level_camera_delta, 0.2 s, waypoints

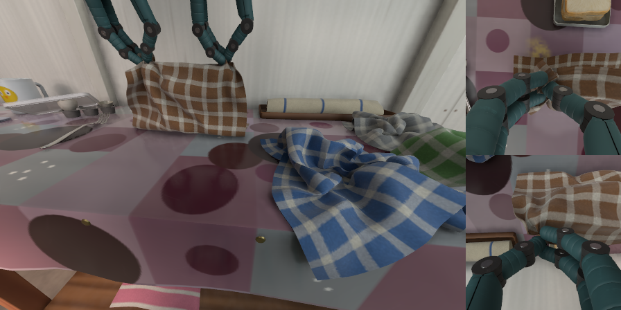R -15 -27 331, 5 93 37, -100 1 10, 0, tips 0 -6 144, 12 4 146, -12 1 145. L -171 -26 346, 4 93 37, 99 0 -11, 0, tips 0 7 145, 12 -3 146, -12 -4 146. Base. Head 6 29. Camera 925, 0 48 88, 100 0 0

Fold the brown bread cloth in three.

R496535462502500500500t500529480i500475485m500478487 L496534463502500500501t500467477i500525485m500525484 B500500500 E500500
